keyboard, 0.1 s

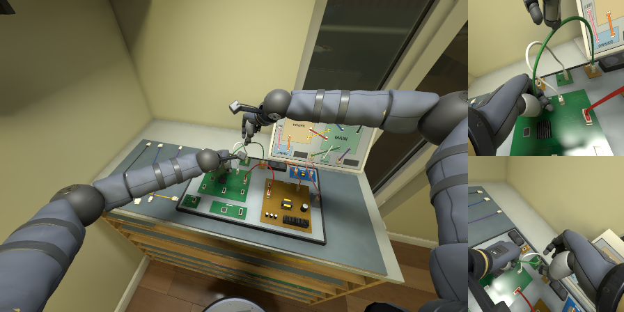R 41 411 492, -18 98 -3, -18 -1 98, 12, tips 15 27 124, 15 66 126, 7 43 74, -10 40 66, -21 39 59. L -18 565 479, 25 97 7, 1 7 -100, 0, tips 8 -55 118, 20 -32 117, 6 -45 65, -10 -43 57, -22 -41 51. Base. Camera 625, 0 71 70, 100 0 0

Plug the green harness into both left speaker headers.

R> a1 f7 s3 x1 L> little 0 1 1
